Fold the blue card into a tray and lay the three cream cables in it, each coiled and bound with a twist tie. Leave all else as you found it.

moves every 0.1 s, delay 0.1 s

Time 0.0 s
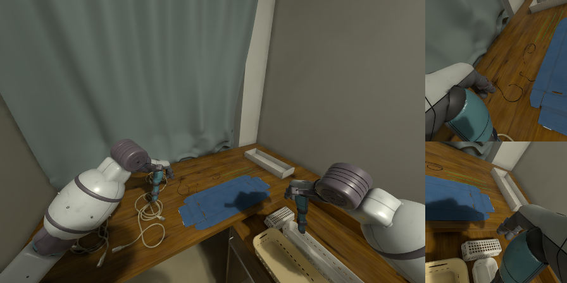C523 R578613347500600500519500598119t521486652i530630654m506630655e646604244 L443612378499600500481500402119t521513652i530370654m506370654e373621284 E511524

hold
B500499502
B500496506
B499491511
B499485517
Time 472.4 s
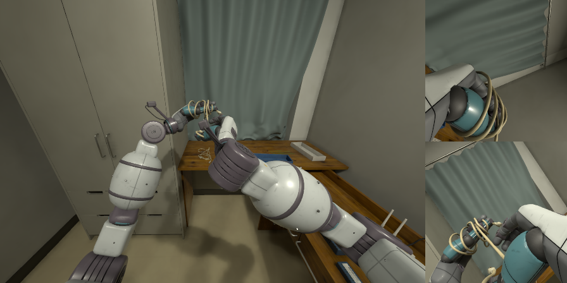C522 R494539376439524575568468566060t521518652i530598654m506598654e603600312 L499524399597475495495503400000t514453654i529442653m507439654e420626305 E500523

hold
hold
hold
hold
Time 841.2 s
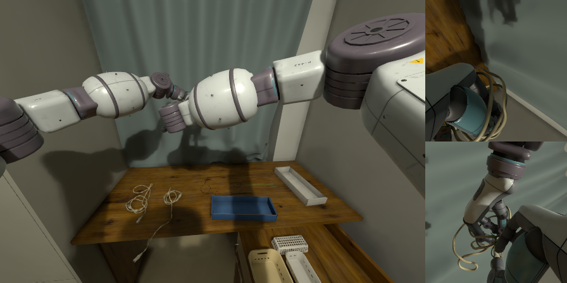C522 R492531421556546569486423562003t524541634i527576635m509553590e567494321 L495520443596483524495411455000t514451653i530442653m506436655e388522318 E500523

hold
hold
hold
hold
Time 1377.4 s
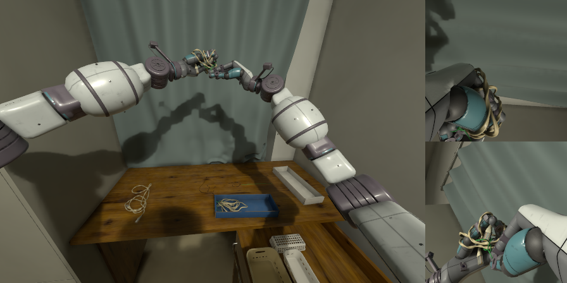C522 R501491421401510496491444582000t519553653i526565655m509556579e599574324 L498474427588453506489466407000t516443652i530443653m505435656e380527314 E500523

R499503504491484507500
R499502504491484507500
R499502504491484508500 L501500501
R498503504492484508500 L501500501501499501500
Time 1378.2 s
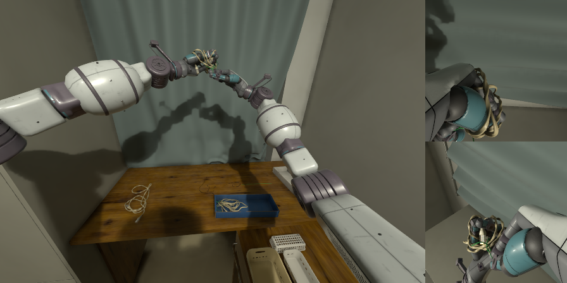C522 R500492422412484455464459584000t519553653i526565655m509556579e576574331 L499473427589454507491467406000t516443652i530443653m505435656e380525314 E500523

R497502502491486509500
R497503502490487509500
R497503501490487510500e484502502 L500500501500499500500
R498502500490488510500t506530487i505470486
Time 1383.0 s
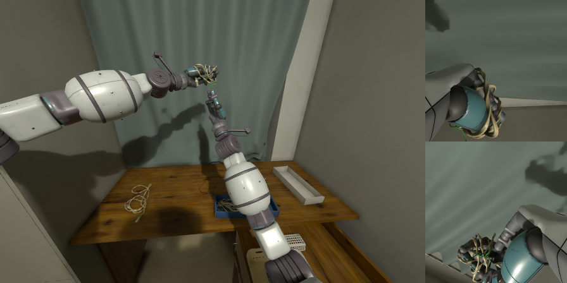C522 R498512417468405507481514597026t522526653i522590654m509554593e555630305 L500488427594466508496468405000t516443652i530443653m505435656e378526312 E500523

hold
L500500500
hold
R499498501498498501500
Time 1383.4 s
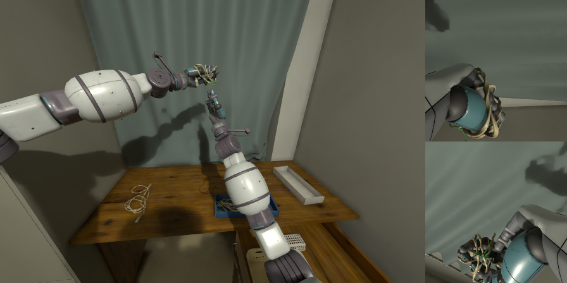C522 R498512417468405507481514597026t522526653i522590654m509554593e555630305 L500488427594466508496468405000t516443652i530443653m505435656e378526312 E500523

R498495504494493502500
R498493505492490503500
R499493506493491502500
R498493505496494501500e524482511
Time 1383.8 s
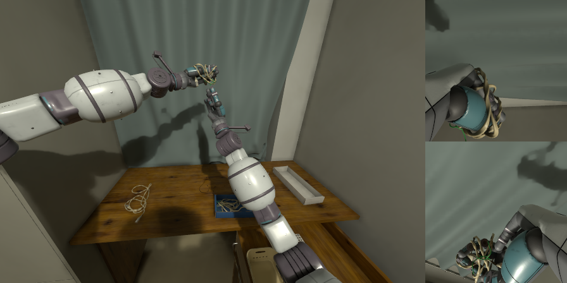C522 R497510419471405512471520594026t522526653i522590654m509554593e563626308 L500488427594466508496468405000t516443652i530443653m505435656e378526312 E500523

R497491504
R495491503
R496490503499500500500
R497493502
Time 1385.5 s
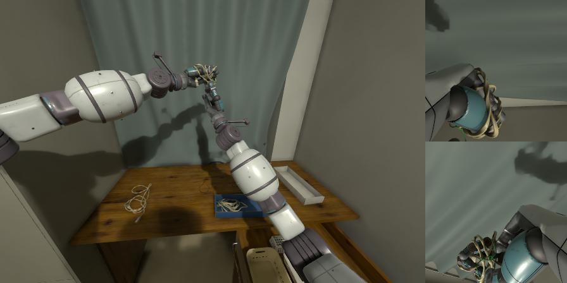C522 R496505421471405514468523592018t522531653i523584655m509554593e570618314 L500488427594466508496468405000t516443652i530443653m505435656e378526312 E500523

Rt499503500i500496500
Ri500496500
Rt500503500i500496500
Rt500503500i500496500
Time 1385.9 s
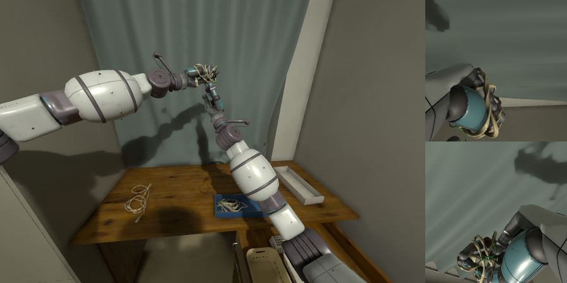C522 R496505421471405514468523592013t521534653i523579655m509554593e570618314 L500488427594466508496468405000t516443652i530443653m505435656e378526312 E500523

Rt500503500i500496500
Rt500503500i500496500
Rt500503500i500496500
Rt500503500i500496500
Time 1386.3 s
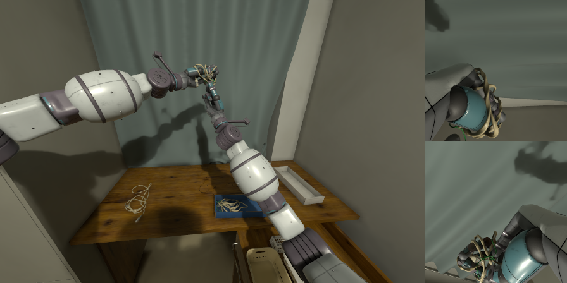C522 R496505421471405514468523592008t521536653i524575655m509554593e570618314 L500488427594466508496468405000t516443652i530443653m505435656e378526312 E500523

Rt500503500i501496500
Rt500503500i501495500
Rt500503500i501495500
Rt500504500i500495500
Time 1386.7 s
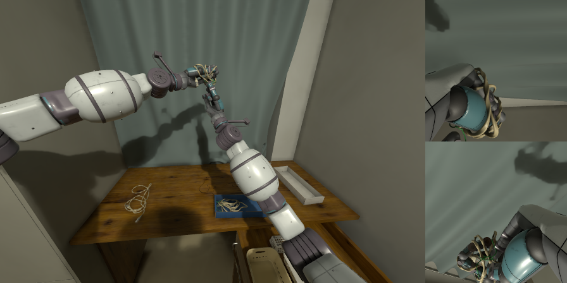C522 R496505421471405514468523592001t522540653i525569655m509554593e570618314 L500488427594466508496468405000t516443652i530443653m505435656e378526312 E500523

Ri500495500
Rt500504500i501495499
Rt500504501
Rt500504500
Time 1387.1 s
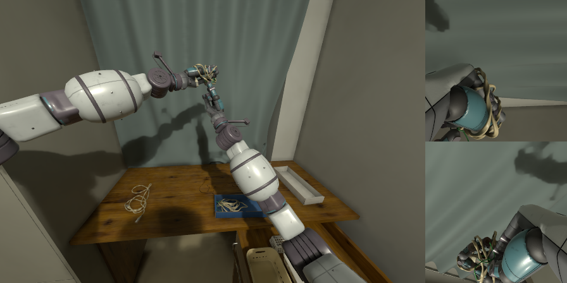C522 R496505421471405514468523592000t522544653i525563655m509554593e570618314 L500488427594466508496468405000t516443652i530443653m505435656e378526312 E500523

Rt500505500
Rt500507500
hold
Rt500507499i500499500
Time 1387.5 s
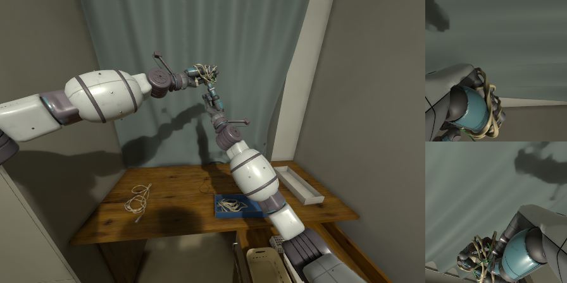C522 R496505421471405514468523592000t521547654i526562654m509554593e570618314 L500488427594466508496468405000t516443652i530443653m505435656e378526312 E500523

Rt501509497i501494498m500500499
Rt502519493i503483493m500500497
Rt504528488i505472487m500499496
Rt504532486i504469484m500499496
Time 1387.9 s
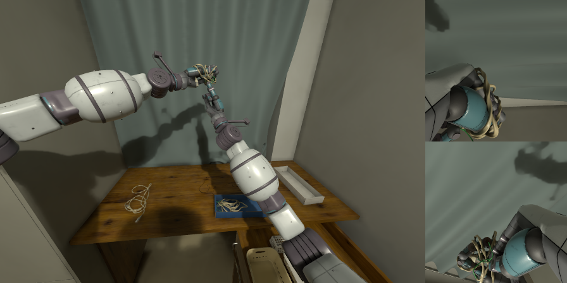C522 R496505421471405514468523592000t521550654i527563655m509554592e570618314 L500488427594466508496468405000t516443652i530443653m505435656e378526312 E500523

Rm500500496
Ri505470485m500500496
R501500500i505470485m500500496
Rm500500496
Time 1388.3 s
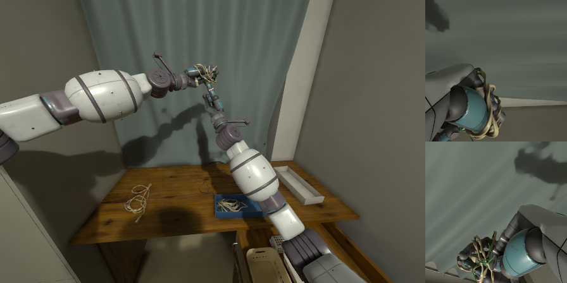C522 R496505421471405514468523592000t518551653i526562654m509554588e570618314 L500488427594466508496468405000t516443652i530443653m505435656e378526312 E500523

R501500500m500500496
R501500500m500500496
Rm500500497
R501500500m500501497
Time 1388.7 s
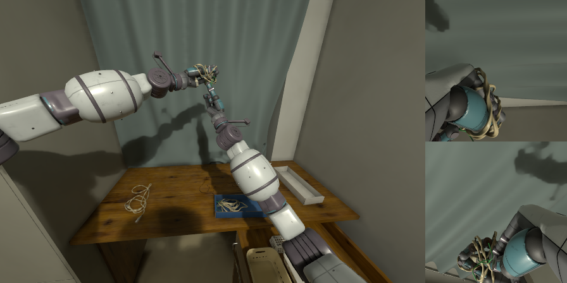C522 R496505421471405514468523592000t518551653i526562655m509554582e570618314 L500488427594466508496468405000t516443652i530443653m505435656e378526312 E500523

hold
R501501500m500502498
hold
R501500500
hold
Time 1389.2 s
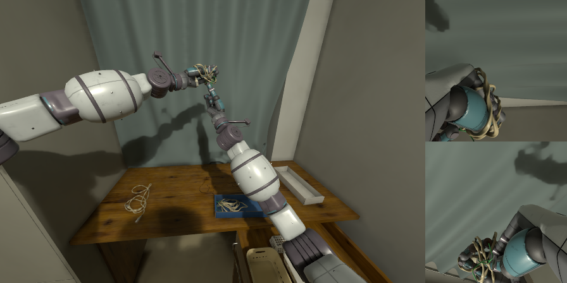C522 R497505421471405514468523592000t518551653i526562655m509556578e571618313 L500488427594466508496468405000t516443652i530443653m505435656e378526312 E500523

hold
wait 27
Rt507529488i506471486
Rt505516493i503484493m500499504
Rt504493499i499508500m500499507
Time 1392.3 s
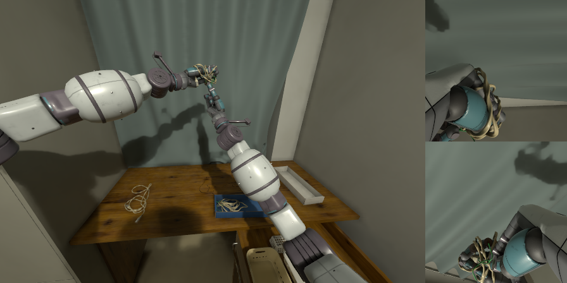C522 R497505421471405514468523592000t518551653i525562655m509556578e571618313 L500488427594466508496468405000t516443652i530443653m505435656e378526312 E500523

Rt503480500i497520501m500498511
Rt502480501i497523501m500500508
Ri497518500m500500507
Rt500494500m500500503
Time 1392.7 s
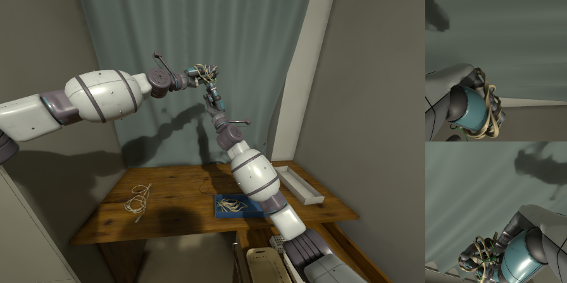C522 R497505421471405514468523592014t521533653i524582655m509554589e571618313 L500488427594466508496468405000t516443652i530443653m505435656e378526312 E500523

Rm499500503
hold
hold
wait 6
R500502499
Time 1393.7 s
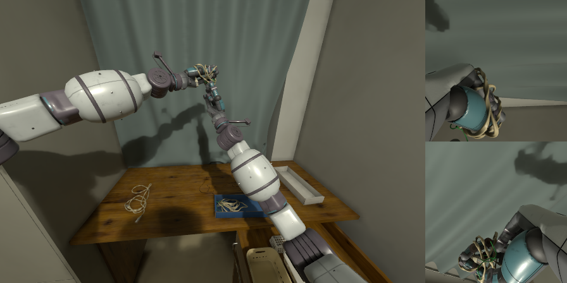C522 R497505421471405514468523592020t521530653i522586654m508554593e571618313 L500488427594466508496468405000t516443652i530443653m505435656e378526312 E500523

R503508497
R505514495501501500500
R506514495501504498500
R505510496502508497500e500509493
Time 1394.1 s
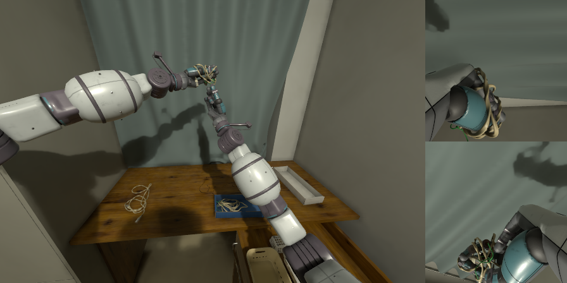C522 R498509420471405513469523592020t521530653i522586654m508554593e570621311 L500488427594466508496468405000t516443652i530443653m505435656e378526312 E500523

R505503497503512496500e494507495
R503502499504515495500e487508496
R502500500504517494500
R502500500504517494500
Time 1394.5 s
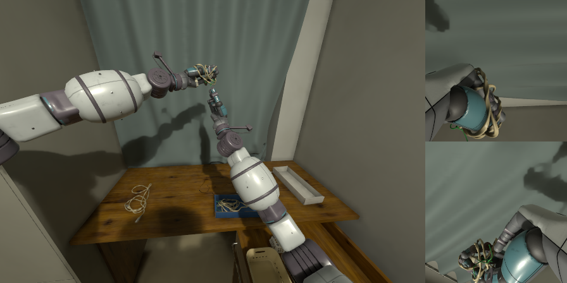C522 R500511419467407515488520597020t521530653i522586654m508554593e569624309 L500488427594466508496468405000t516443652i530443653m505435656e378526312 E500523

R503499499504517495500
R503500499504517495500e484505498
R502499499504517495500e493500501
R502499500504516495500e501495504
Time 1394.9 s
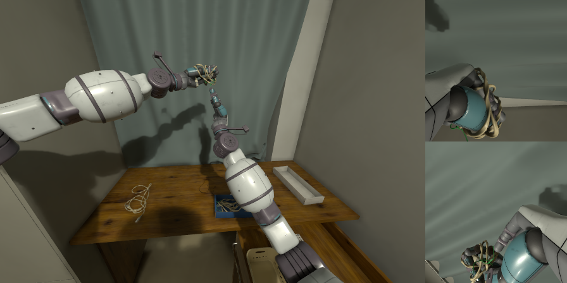C522 R501511419463409518514514598020t521530653i522586654m508554593e564626309 L500488427594466508496468405000t516443652i530443653m505435656e378526312 E500523

R502499500503510497500
hold
R500500500
hold
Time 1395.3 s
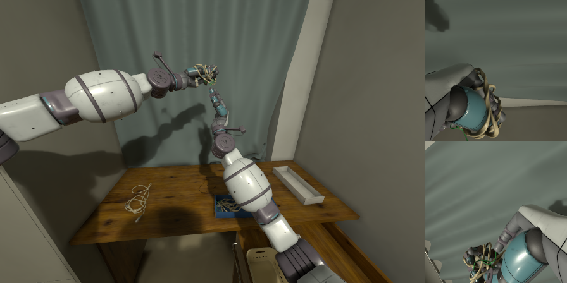C522 R501511419462410520526510596020t521530653i522586654m508554593e565624309 L500488427594466508496468405000t516443652i530443653m505435656e378526312 E500523

R499499500
R499494502e506492505
R499490504e510486509
R498488504e511484510
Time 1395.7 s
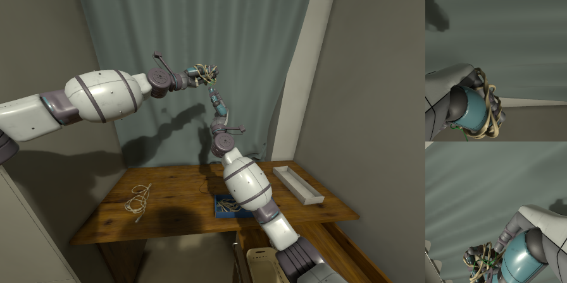C522 R501509419462410520526510596020t521530653i522586654m508554593e565623310 L500488427594466508496468405000t516443652i530443653m505435656e378526312 E500523

R496491504e508486509
R495491503e508486509
R495492503e507487508
R497495501
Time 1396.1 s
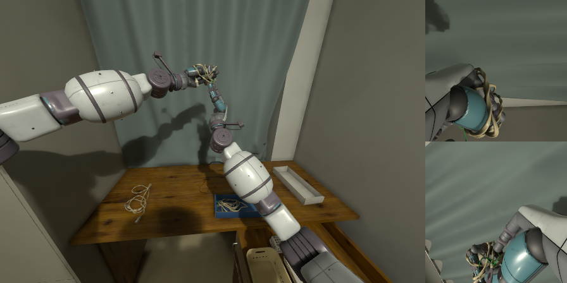C522 R499505421462410520526510596020t521530653i522586654m508554593e568617314 L500488427594466508496468405000t516443652i530443653m505435656e378526312 E500523

R499498500
hold
hold
hold
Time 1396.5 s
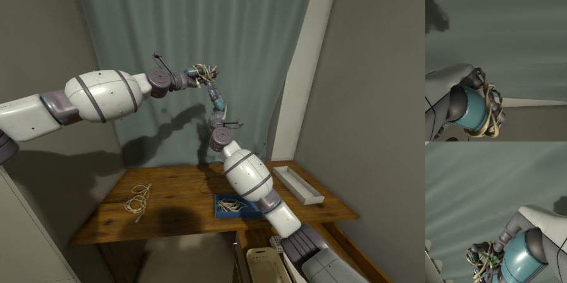C522 R499504421462410520526510596020t521530653i522586654m508554593e569615315 L500488427594466508496468405000t516443652i530443653m505435656e378526312 E500523

R500500500502504498500e506494503
R501500500503509497500e511489505
R502500500504511496500
R502500500504511496500
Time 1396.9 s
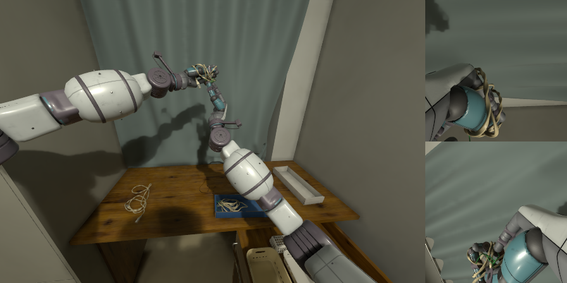C522 R499504421461410520534507594020t521530653i522586654m508554593e572613316 L500488427594466508496468405000t516443652i530443653m505435656e378526312 E500523

R502500500504510496500
R501500500504510497500
R502500500505510497500
R501501499504510497500
